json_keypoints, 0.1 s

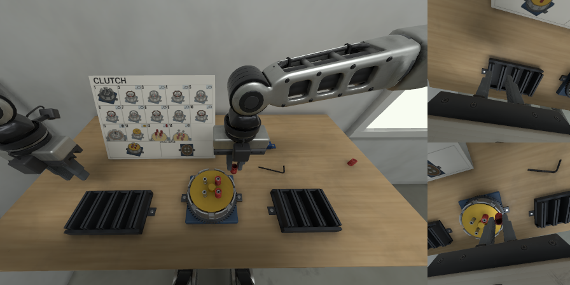R 334 -55 991, 0 -1 -100, 1 -100 1, 17. L 310 360 982, 0 0 -100, 0 -100 0, 30. Base. Head 0 47. Camera 120 0 1310, 68 0 -73, 0 -100 0
{"right": {"points": [334.5, -54.1, 1111.0, 334.3, -36.7, 990.8, 334.7, -73.3, 991.1]}, "left": {"points": [310.5, 359.5, 1102.0, 310.0, 334.8, 981.9, 310.1, 385.0, 982.0]}, "base": [0.0, 0.0, 0.000], "head": [0.002, 0.821]}

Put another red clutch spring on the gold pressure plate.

{"right": {"points": [326.3, -3.9, 1118.0, 326.3, 5.9, 997.9, 326.5, -14.1, 998.0]}, "left": {"points": [310.5, 359.7, 1102.0, 310.0, 334.9, 982.0, 310.1, 385.1, 982.1]}}
